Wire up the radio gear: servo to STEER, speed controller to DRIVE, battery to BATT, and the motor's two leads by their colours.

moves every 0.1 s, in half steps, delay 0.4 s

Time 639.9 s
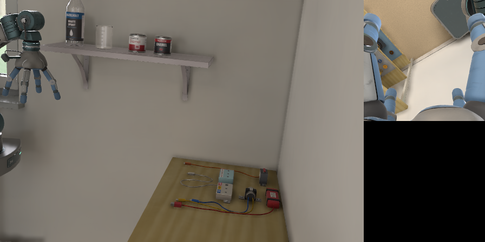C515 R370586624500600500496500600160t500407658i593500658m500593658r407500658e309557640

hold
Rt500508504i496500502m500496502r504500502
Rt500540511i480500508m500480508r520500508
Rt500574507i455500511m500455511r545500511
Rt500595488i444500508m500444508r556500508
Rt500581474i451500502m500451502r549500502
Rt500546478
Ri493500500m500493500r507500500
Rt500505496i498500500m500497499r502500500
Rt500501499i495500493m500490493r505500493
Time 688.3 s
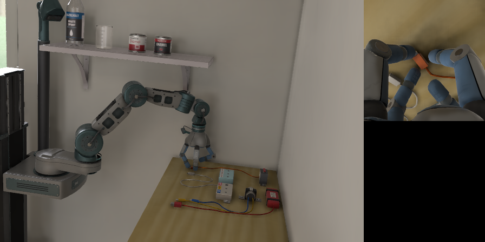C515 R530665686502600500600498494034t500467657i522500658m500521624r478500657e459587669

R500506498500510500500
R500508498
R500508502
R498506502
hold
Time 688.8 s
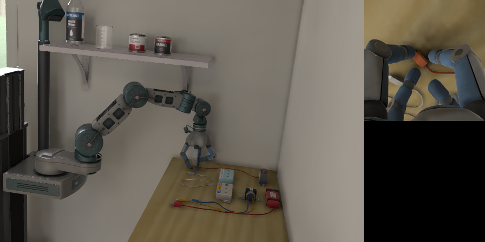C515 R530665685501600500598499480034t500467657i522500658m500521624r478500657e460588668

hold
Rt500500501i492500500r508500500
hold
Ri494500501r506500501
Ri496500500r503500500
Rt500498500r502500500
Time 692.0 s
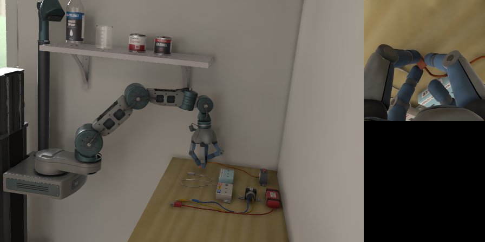C515 R538659681509600498597490480021t500481657i513500660m500521624r483500659e461589669

Rt500495500
Rt500498501
hold
hold
Ri493500496r511500497
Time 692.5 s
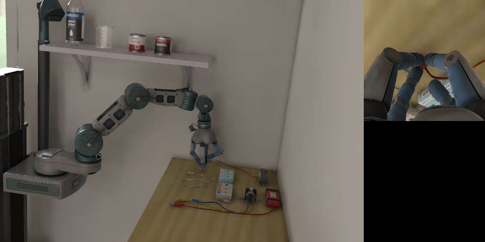C515 R538659681509600498597490480018t500484657i513500660m500521624r483500659e461589669

Ri490500494
Ri489500493
Ri486500492
Ri483500491
hold
hold
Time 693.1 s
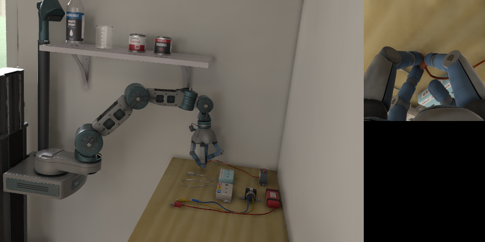C515 R538659681509600498597490480020t500482658i513500659m500521624r485500660e461589669

hold
hold
R504484496497500494500
R511468489495500488500
R525452473492498481500
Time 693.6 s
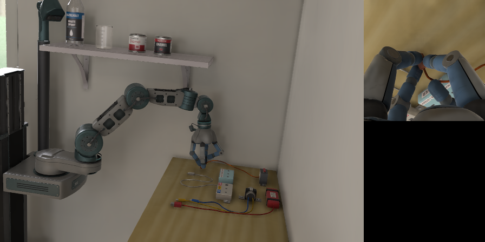C515 R538659681509600498597490480020t500482658i510500657m500521624r482500661e461589669

R542446456489498475500
R552452440487500473500
R558468434485500471500
R563486429485500469500
R563498429487500471500
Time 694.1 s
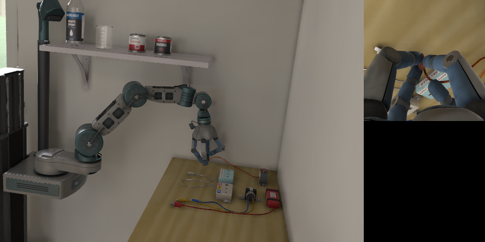C515 R542652677520598495596480481020t500482658i510500657m500521624r482500662e459586669

R551504445490500477500
R535508464494500484500
R517504484497500492500
hold
hold
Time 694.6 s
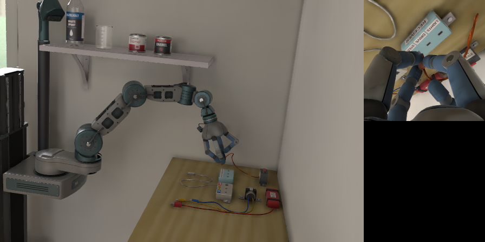C515 R559646659543589484588455485020t500482658i510500657m500521624r482500662e460587665

R498500500500500498500
hold
R500500500
R500502502
R500510502493500495500
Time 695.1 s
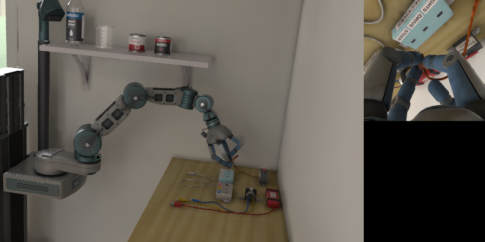C515 R562647656547586482585450486020t500482658i510500657m500521624r482500662e460587664

R498516502487500489500
R496518504482498486500
R496520502482498486500
R498520502487500487500
R500520502491500491500
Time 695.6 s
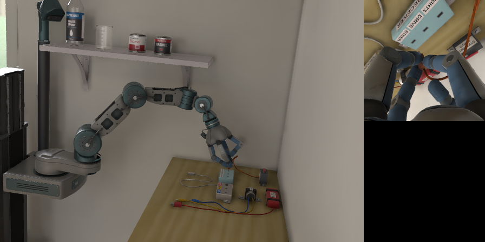C515 R562648656550584480584447487020t500482658i510500657m500521624r482500662e458586665

R500518502
R498514500
R500510500
R500508500
R498506500
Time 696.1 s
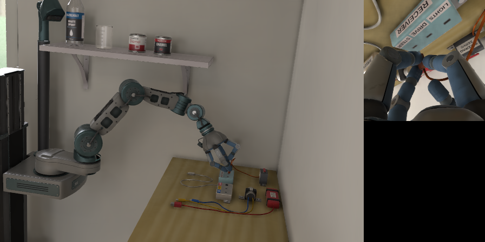C515 R562653657559575471578437495020t500482658i510500657m500521624r482500662e456585667

hold
R496504500
R496504500
R496504500
hold
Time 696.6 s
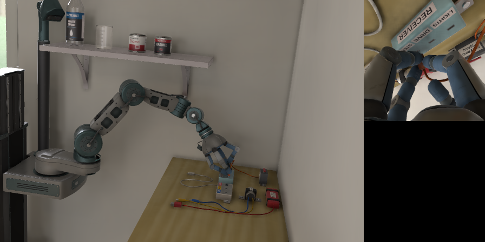C515 R562655657559575471578437495020t500482658i509500657m500521624r482500662e456585667

hold
R500500500
R500498500
R500498502
R498498502
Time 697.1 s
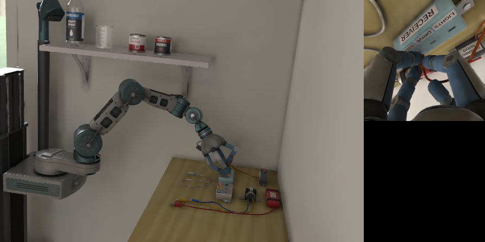C515 R561655657559575471577437495020t500482658i509500657m500521624r481500662e456585667

hold
hold
hold
R500502500
R500504500
